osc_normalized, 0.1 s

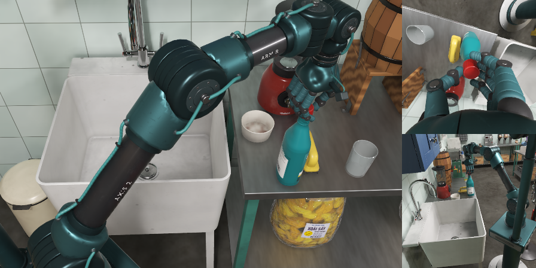R 657 -169 1088, 0 0 -100, -87 50 0, 25, tips 0 -20 143, 35 9 143, 12 24 147, -12 24 147, -35 9 143. Camera -63 -440 1754, 51 45 -73, 67 -74 2

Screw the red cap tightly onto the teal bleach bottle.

[0.002, 0.000, -0.024, 0.000, 0.000, 0.000, 0.83, 0.000, 0.000, 0.000, 0.000, 0.000, 0.000, 0.000, 0.000, 0.000, 0.000, 0.000, 0.000, 0.000, 0.000, 0.000]
